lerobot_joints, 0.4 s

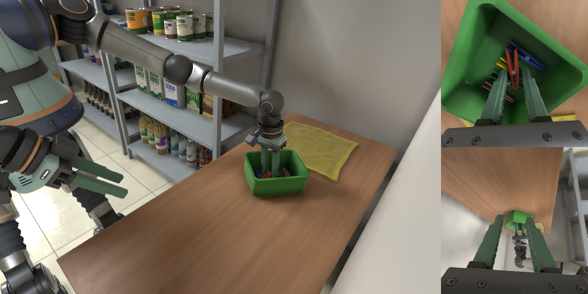R joints 89 24 -103 106 -110 34 -158, 441 88 188, 25 66 -71, -94 34 -1, 36. L joints 53 40 -36 39 50 -78 77, 542 504 31, 10 6 -99, -99 1 -10, 24. Torso joints 285. Camera 822 -50 523, -55 62 -56, 74 67 3
{"right_j1.pos": 89.3, "right_j2.pos": 24.3, "right_j3.pos": -103.2, "right_j4.pos": 105.7, "right_j5.pos": -110.1, "right_j6.pos": 33.7, "right_j7.pos": -158.5, "right_grip.pos": 45, "left_j1.pos": 53.4, "left_j2.pos": 40.0, "left_j3.pos": -36.1, "left_j4.pos": 38.8, "left_j5.pos": 49.7, "left_j6.pos": -78.4, "left_j7.pos": 77.4, "left_grip.pos": 30, "t1.pos": 284.7}

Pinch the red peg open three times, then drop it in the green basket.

{"right_j1.pos": 89.3, "right_j2.pos": 24.3, "right_j3.pos": -103.2, "right_j4.pos": 105.7, "right_j5.pos": -110.2, "right_j6.pos": 33.7, "right_j7.pos": -158.5, "right_grip.pos": 45, "left_j1.pos": 53.5, "left_j2.pos": 40.7, "left_j3.pos": -36.0, "left_j4.pos": 40.3, "left_j5.pos": 49.8, "left_j6.pos": -79.6, "left_j7.pos": 77.9, "left_grip.pos": 31, "t1.pos": 284.8}
